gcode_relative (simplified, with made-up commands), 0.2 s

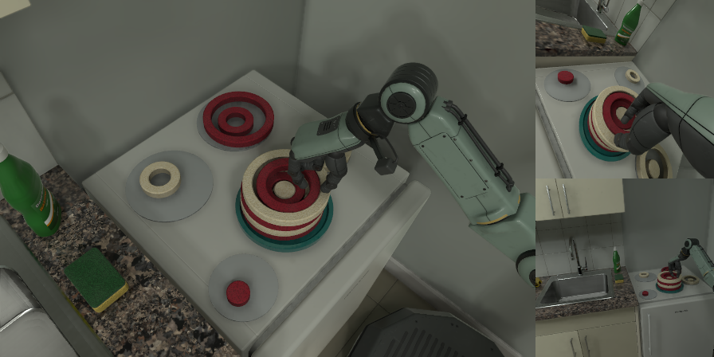R 534 55 969, -8 -1 -100, 94 34 -8, 12, tips 19 34 149, 20 78 150, 8 53 77, -13 51 69. Base. Camera 358 485 1614, 32 -49 -81, -81 -59 3

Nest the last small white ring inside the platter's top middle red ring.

G91 G1 X0.0 Y0.0 Z0.0 A0.0 B0.0 C0.0 S13.2
M100 (middle) 0.0 -1.6 5.1
M100 (ring) 0.0 -0.2 3.6
